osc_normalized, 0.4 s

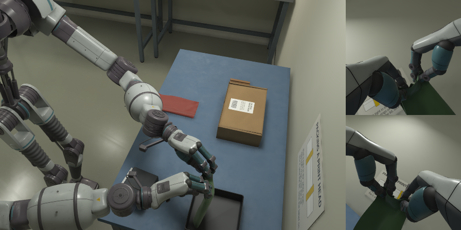R 903 -276 1087, 72 31 -61, 56 25 79, 0, tips 25 66 145, 31 81 158, 5 70 156. L 899 -201 1090, 72 -31 -62, -57 24 -79, 0, tips 23 -57 149, 31 -74 156, 6 -70 155. Base. Camera 950 -733 1939, -20 65 -74, 96 29 0

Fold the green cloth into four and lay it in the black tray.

[0.143, -0.003, -0.104, -0.002, 0.007, 0.001, 1.00, 0.000, 0.000, 0.000, 0.000, 0.000, 0.000, 0.000, 0.000, 0.000, 0.139, 0.000, -0.107, -0.005, 0.012, -0.001, 1.00, 0.000, 0.000, 0.000, 0.000, 0.000, 0.000, 0.000, 0.000, 0.000, 0.000, 0.000, 0.000]
